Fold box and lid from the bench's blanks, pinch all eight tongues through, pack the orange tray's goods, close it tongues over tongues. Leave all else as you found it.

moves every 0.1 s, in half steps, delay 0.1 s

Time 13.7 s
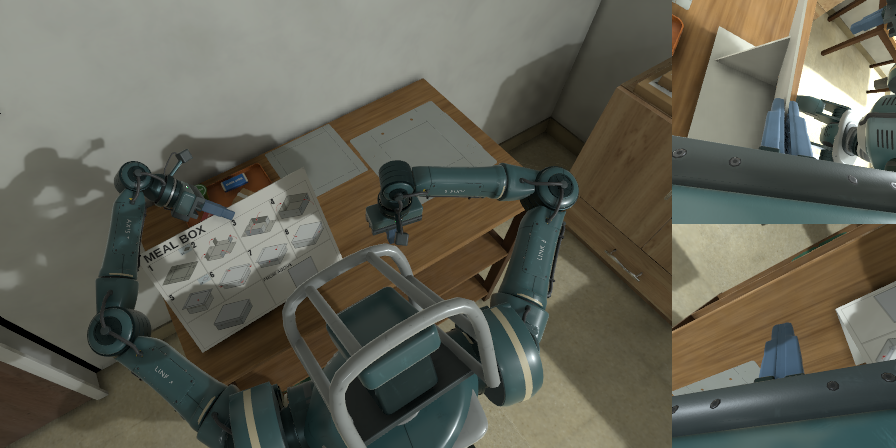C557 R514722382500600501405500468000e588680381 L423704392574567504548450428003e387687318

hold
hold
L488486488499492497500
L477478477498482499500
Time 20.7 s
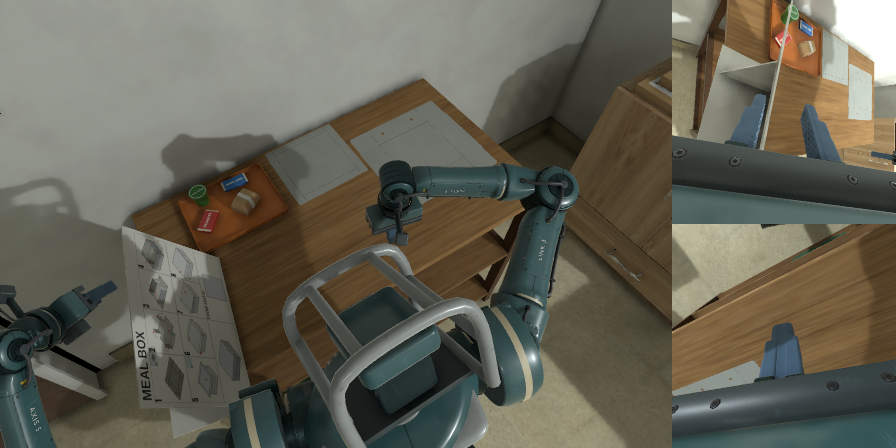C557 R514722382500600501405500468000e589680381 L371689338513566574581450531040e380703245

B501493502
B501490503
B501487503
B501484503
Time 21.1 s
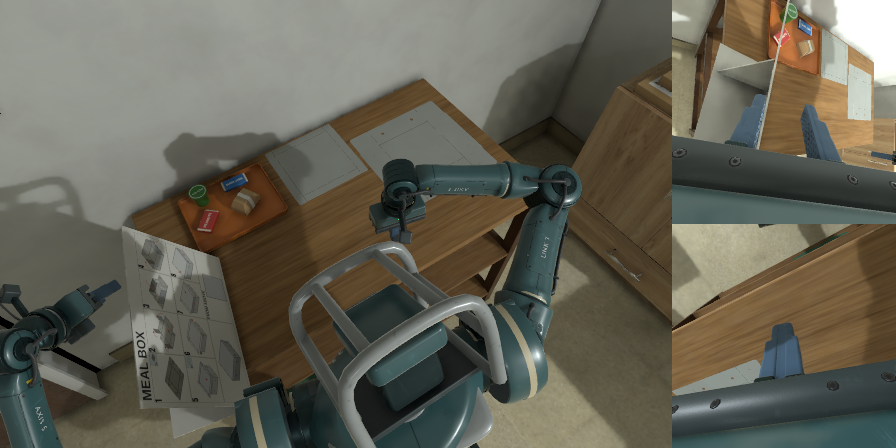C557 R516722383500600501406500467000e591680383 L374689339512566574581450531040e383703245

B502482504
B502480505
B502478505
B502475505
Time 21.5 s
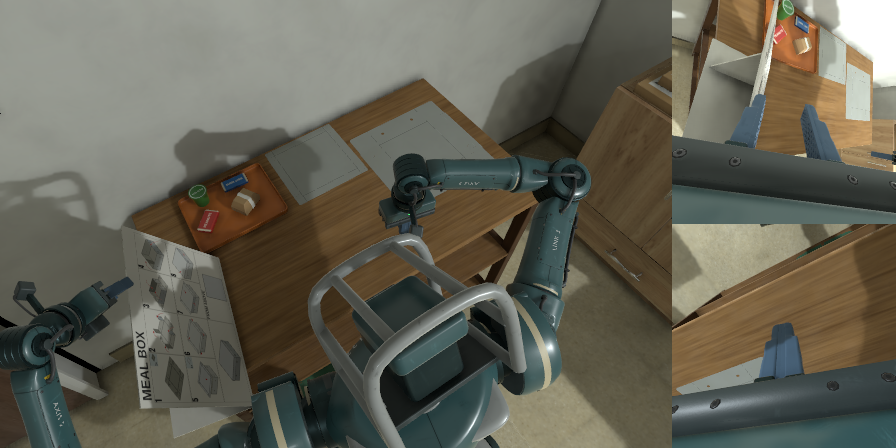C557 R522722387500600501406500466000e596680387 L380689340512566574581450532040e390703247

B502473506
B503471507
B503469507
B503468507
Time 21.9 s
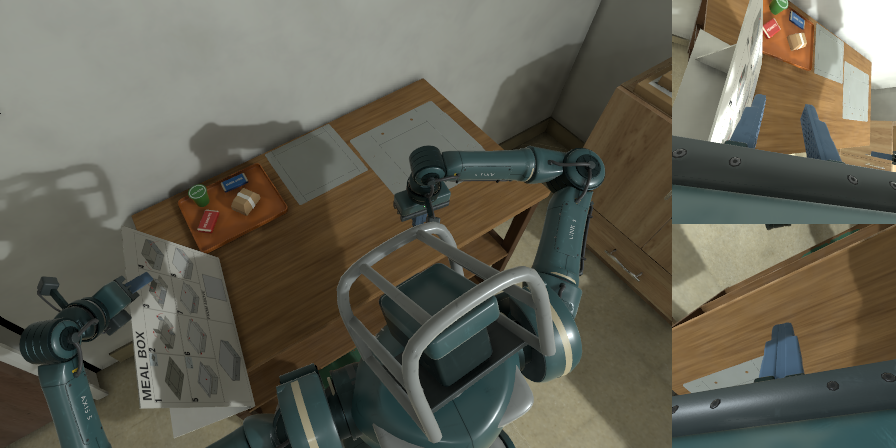C557 R531722391500600501406500465000e605680393 L389689342510566574580450534040e401703249

B503466507
B503465508
B504463508
B504462509
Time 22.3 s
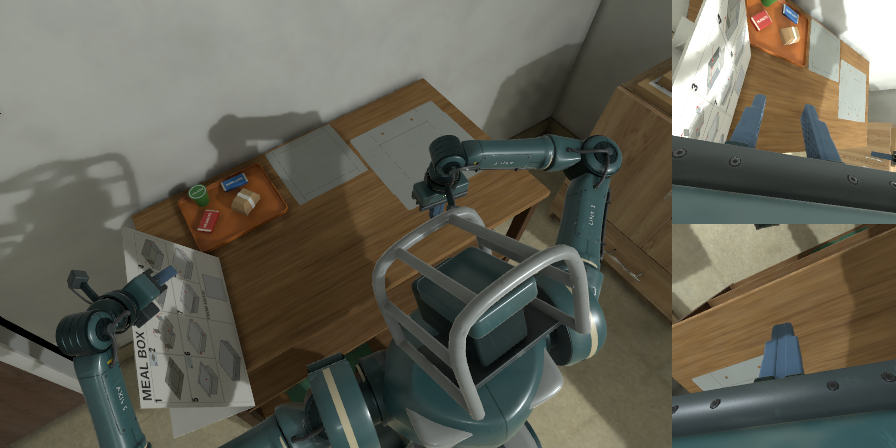C557 R541722398500600501407500463000e616680401 L401689346509566574579450535040e415703253

B504461509
B503461509
B504460509
B504459509
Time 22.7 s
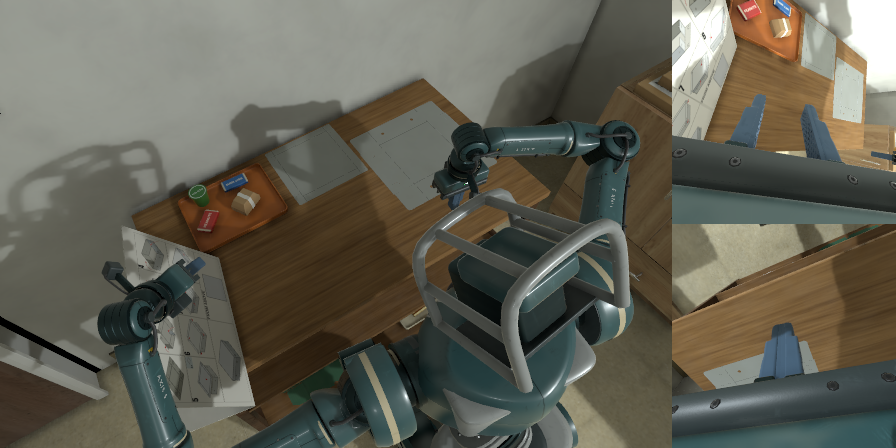C557 R553722405500600501408500460000e627680410 L415689350507566574578450537040e431703257

B504459509
B504459509
B504459510
B504459510
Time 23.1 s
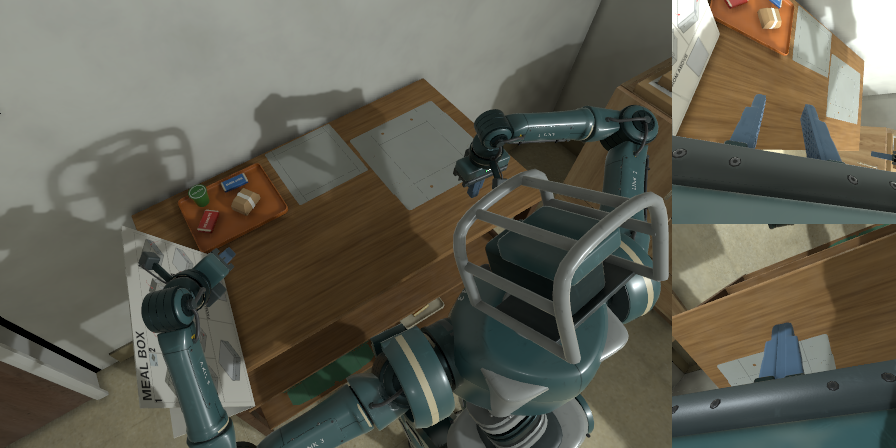C557 R566722413500600501409500458000e640680421 L429689354505566575577450540040e447703262

B504460509
B504460508
B504461509
B503461509
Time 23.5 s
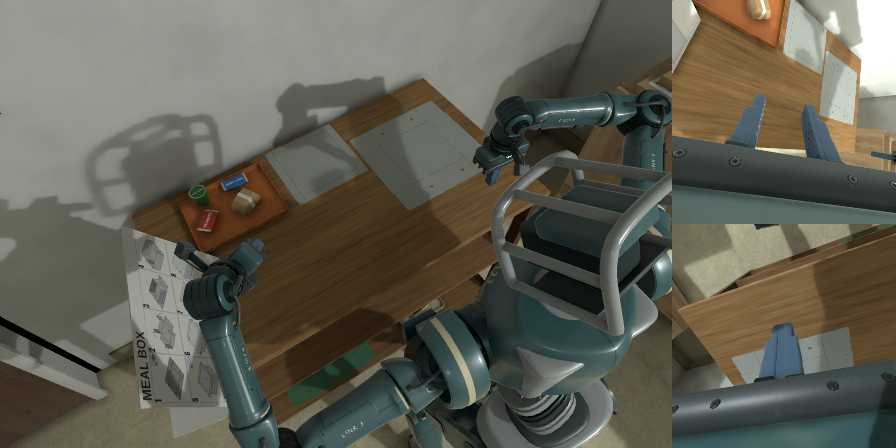C557 R578722422500600501411500455000e652680432 L442689359503566575576450542040e463703268

B503463509
B503464508
B504465508
B503467507
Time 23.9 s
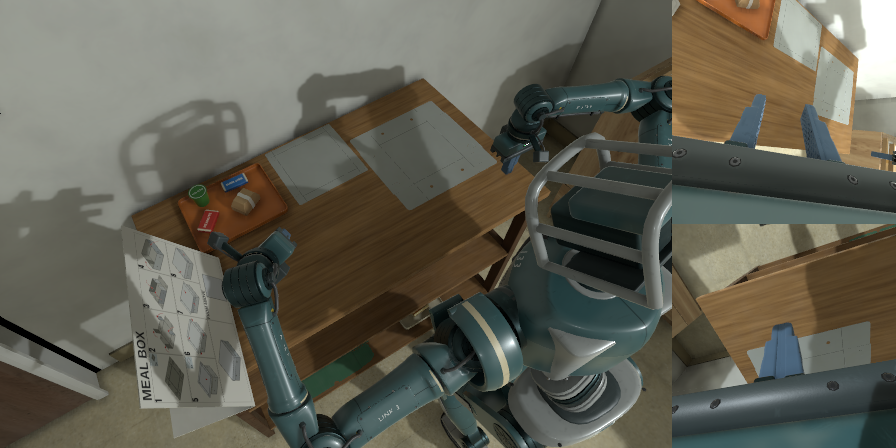C557 R589722430500600501412500453000e662680442 L455689364501566575575450544040e479703273

B503469507
B503470507
B503472506
B502474505
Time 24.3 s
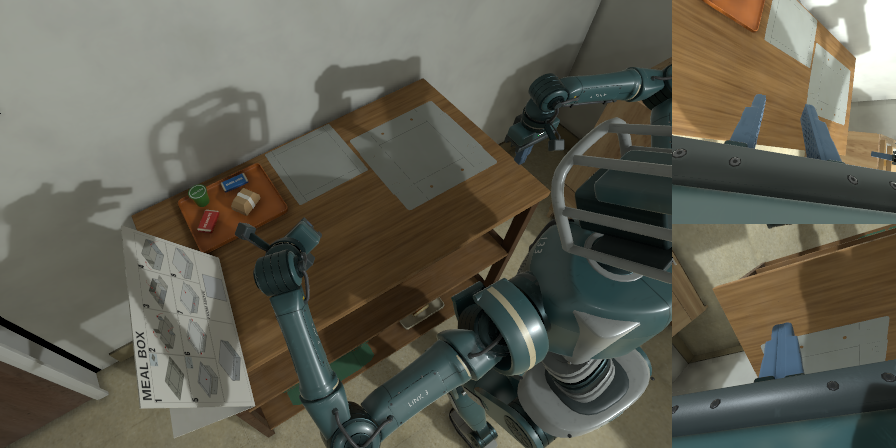C557 R598722438500600501413500451000e671680450 L466689368499566575574450545040e491703278

B502476505
B502478505
B502481505
B501484504
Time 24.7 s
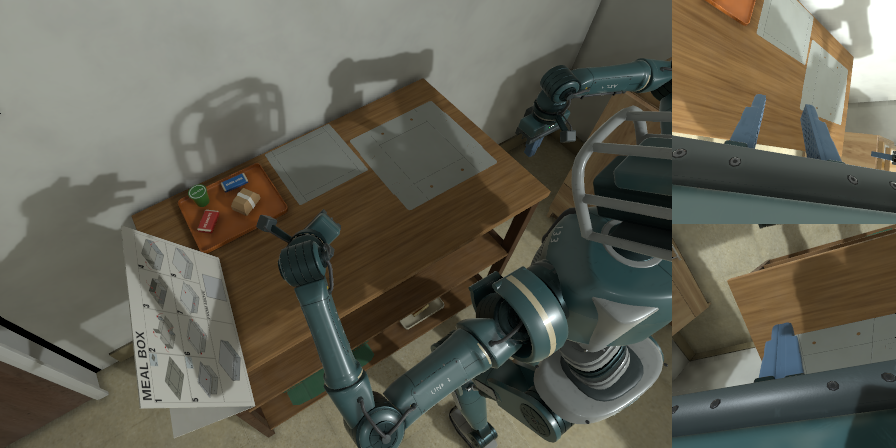C557 R605722443500600501414500450000e678680457 L474689372498566575573450546040e501703282

B501486503
B501488502
B501491502
B501493502
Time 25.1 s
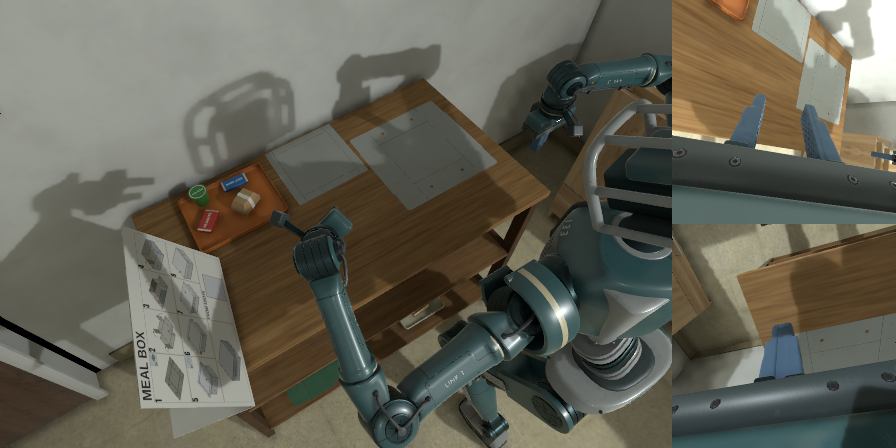C557 R610722447500600500414500449000e682680461 L479689374497566575573450547040e506703284

hold
hold
L500500500
hold
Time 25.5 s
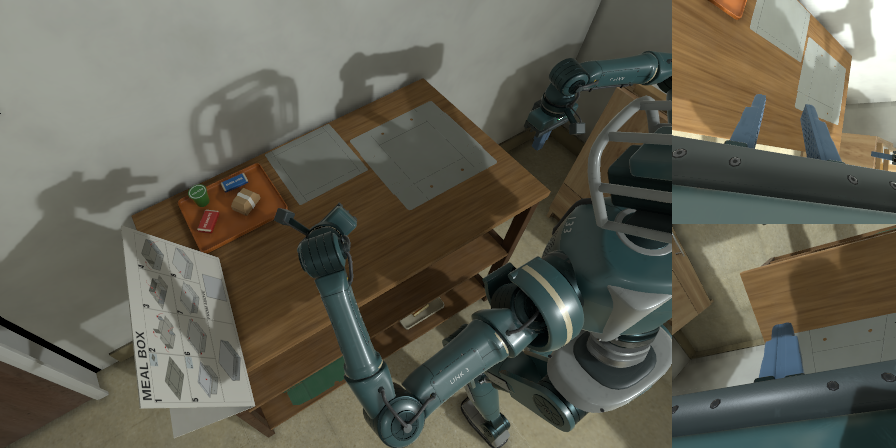C557 R611722448500600500414500449000e683680463 L480689375497567575573450547040e508703285

hold
L525516520490526526460
L547534538481552553500
L558542549477566563500
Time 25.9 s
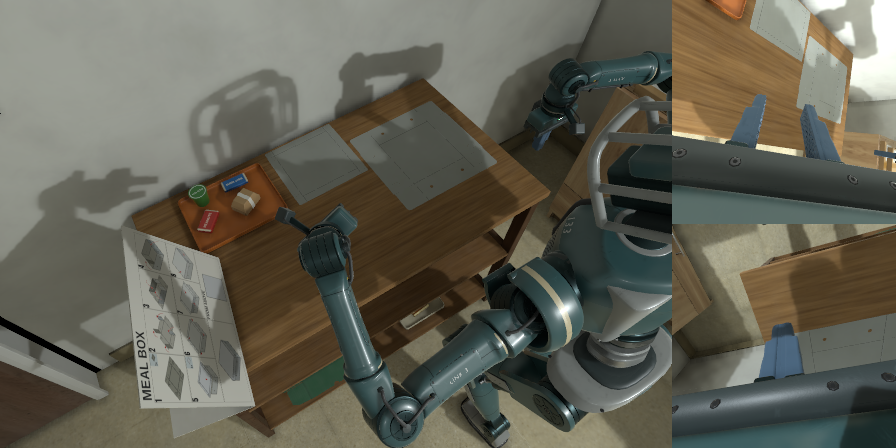C557 R610722448500600501414500449000e683680463 L482690376497568573579456544034e507702286

L557542547477568560500
L557542547475572556500
L557542547475574553500
L557540547476576552500
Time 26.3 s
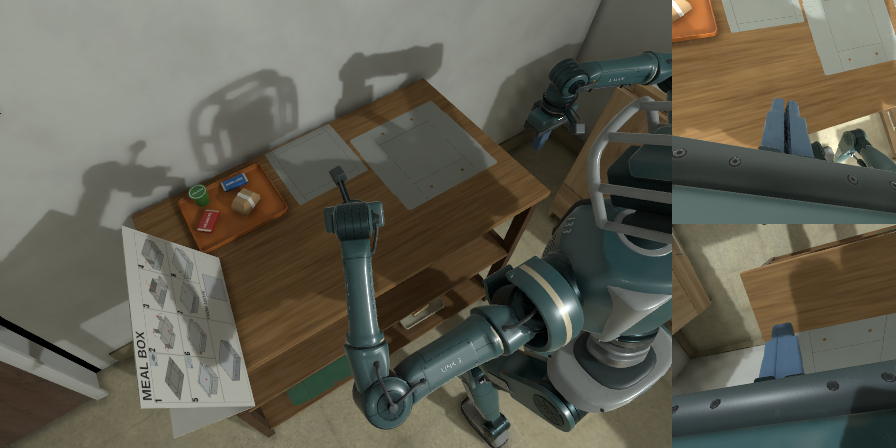C557 R611722448500600501414500449000e683680463 L494699387498580561600502501000e503699293

L558540546476578549500
L558540546476580543500
L557542547476582541500e479476576
L554540548477582536500e483474577
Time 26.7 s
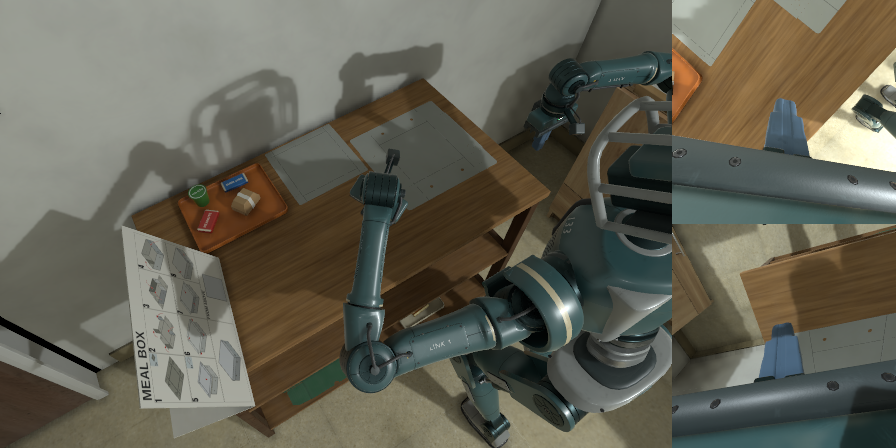C557 R611722448500600501414500449000e683680463 L507708397498589546577530444000e497694307

L555538546477584533500e486478583
L557540547478586529500e491482590
L557540547477588525500e496484595
L557540547477588522500
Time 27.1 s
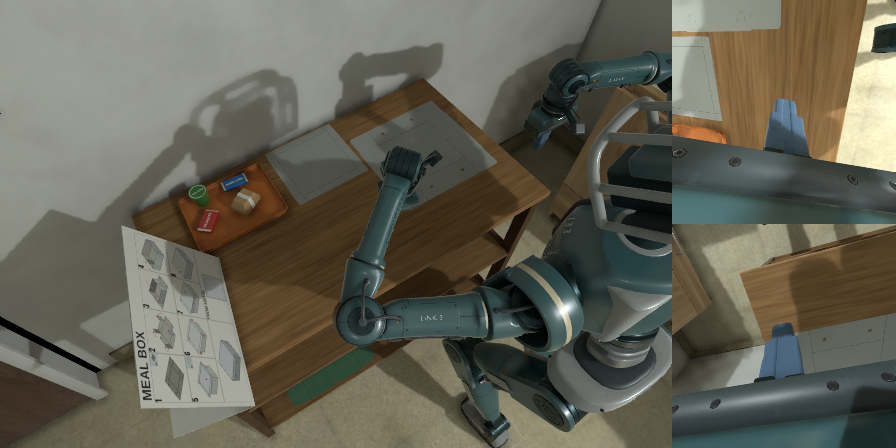C557 R611722448500600501414500449000e683680463 L518717407499595531522530407000e494689325

L557540547477590519500
L557540547478590515500
L557540547478590512500
L557540547478590506500e529500598
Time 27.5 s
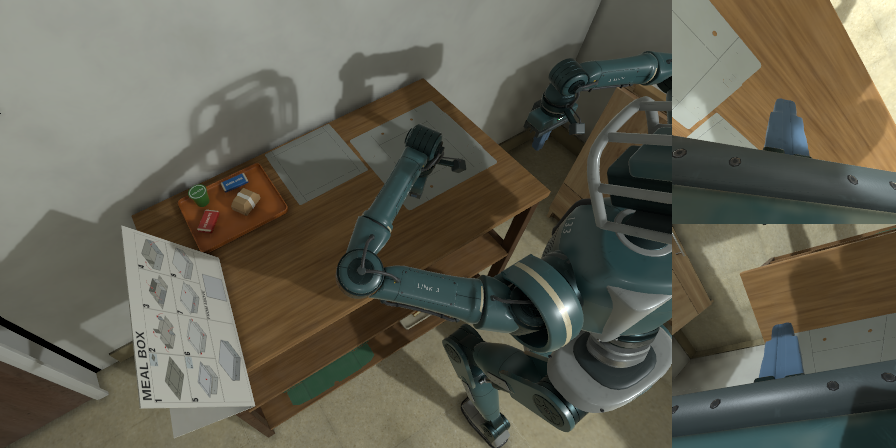C557 R611722448500600501414500449000e683680463 L531725418500599514456512411000e496688346

L554536545479586502500
L534522528487556502500
hold
L500500500
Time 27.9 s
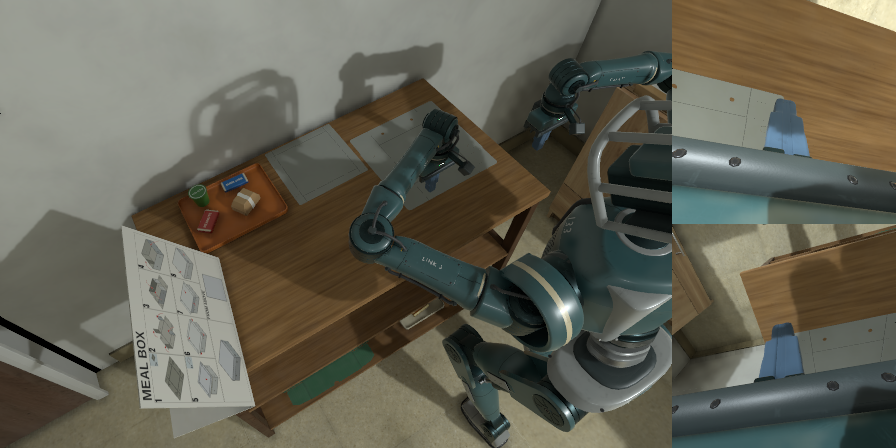C557 R611722448500600501414500449000e683680463 L541732426500600500415500448000e502689364

hold
hold
hold
L499498499
L497498500
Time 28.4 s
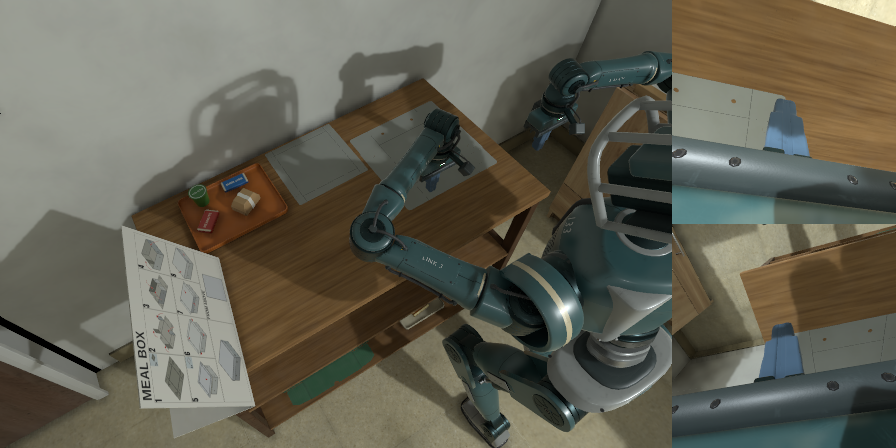C557 R611722448500600501414500449000e683680463 L541732426500600500414500449000e502689364

hold
hold
hold
R469524542507500504500 L483522547510500504500
R438548587514500508500 L467542595519500509500
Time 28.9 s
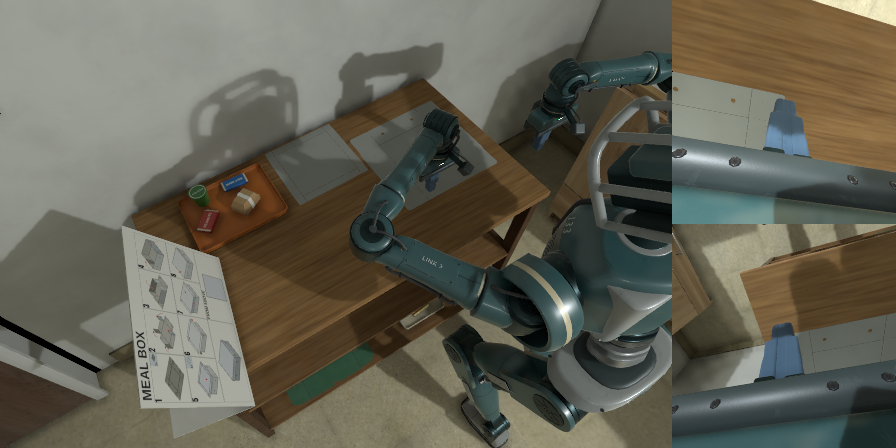C557 R611722448500600501414500449000e683680463 L541732426500600500414500449000e502689364

R425562608517500511500 L458554619523500513500
R425560607519500512500e458526510 L458552619525500515500
R425558605519500512500e452522507 L458550616525500515500
R423558606519500512500 L456552618525500515500
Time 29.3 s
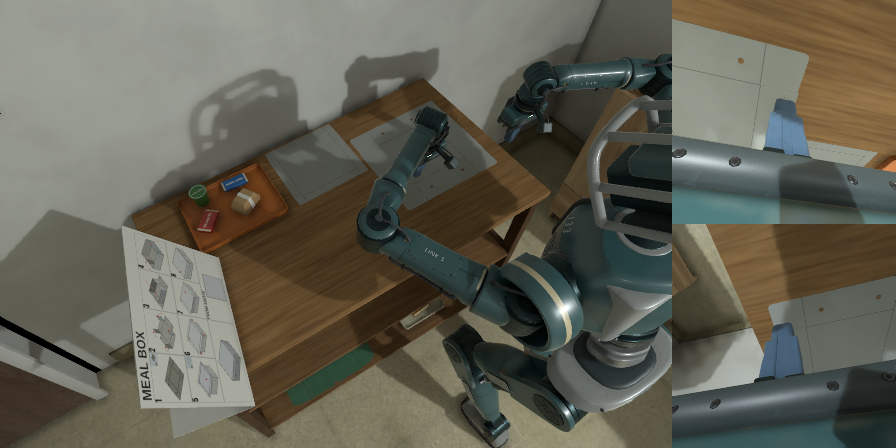C557 R597733467493599511414500449000e675686465 L533742448491599514414500449000e506693373

R425558608519500512500 L458552619525500515500
R425558607519500512500 L458550619526500513500
R425558607519500512500 L458550619526502513500
R425558608520500511500 L460552610525502515500
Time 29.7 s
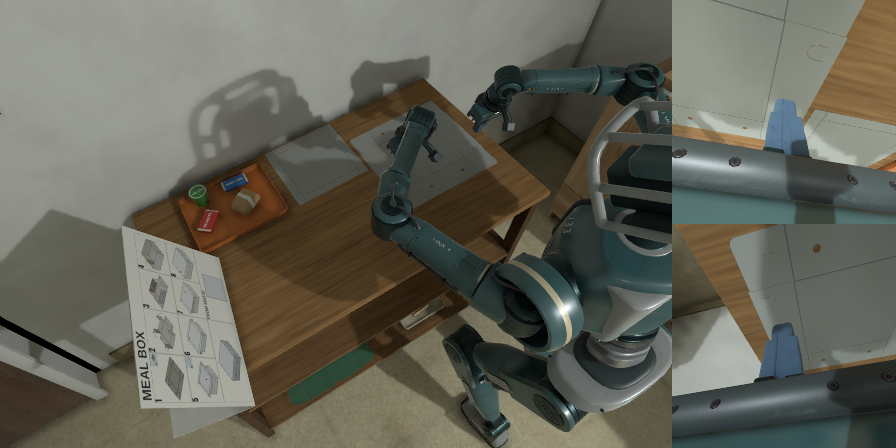C557 R581746490486596523414500449000e663692466 L524753472482594530414500448000e514699384

R426558606522500512500 L476552570516500509500
R430558599519500512500 L491550527
R456558562512500508500 L499544504
R481556523 L500534500
